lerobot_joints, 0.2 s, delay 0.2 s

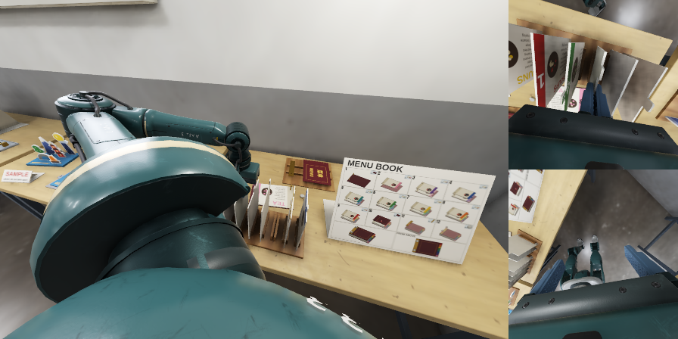R joints 139 44 -108 106 -52 97 -120, 375 -182 457, 0 0 -100, 0 -100 0, 110. L joints 78 111 -93 134 -97 77 -112, 235 422 178, 0 -1 -100, -69 72 0, 3. Torso joints 485. Base. Head 59 40. Camera 73 73 602, 40 65 -64, 86 -52 0
{"right_j1.pos": 139.0, "right_j2.pos": 43.6, "right_j3.pos": -108.0, "right_j4.pos": 106.3, "right_j5.pos": -52.3, "right_j6.pos": 97.3, "right_j7.pos": -120.5, "right_grip.pos": 100, "left_j1.pos": 78.0, "left_j2.pos": 110.6, "left_j3.pos": -93.2, "left_j4.pos": 134.5, "left_j5.pos": -96.8, "left_j6.pos": 76.7, "left_j7.pos": -111.7, "left_grip.pos": 2, "t1.pos": 484.7, "forward.pos": 0.0, "left.pos": 0.0, "turn_left.pos": 0.0, "pan.pos": 58.8, "tilt.pos": 40.1}

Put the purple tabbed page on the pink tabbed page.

{"right_j1.pos": 138.9, "right_j2.pos": 43.6, "right_j3.pos": -108.0, "right_j4.pos": 106.4, "right_j5.pos": -52.4, "right_j6.pos": 97.2, "right_j7.pos": -120.4, "right_grip.pos": 100, "left_j1.pos": 81.4, "left_j2.pos": 111.3, "left_j3.pos": -92.5, "left_j4.pos": 135.0, "left_j5.pos": -94.9, "left_j6.pos": 80.3, "left_j7.pos": -112.3, "left_grip.pos": 0, "t1.pos": 485.4, "forward.pos": -0.2, "left.pos": 0.1, "turn_left.pos": 0.0, "pan.pos": 58.7, "tilt.pos": 40.1}
